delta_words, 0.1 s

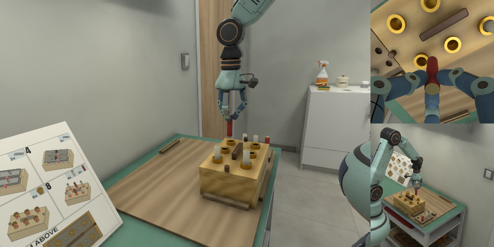R 138 184 645, 0 100 1, -100 0 -3, 13, tips 0 -14 146, 13 7 146, -13 7 146. Base. Camera 399, -2 30 95, 100 5 0

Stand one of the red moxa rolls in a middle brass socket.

R left 20 down 7 near 30 tipaway 0 close 13t500507496i491495495m510495494
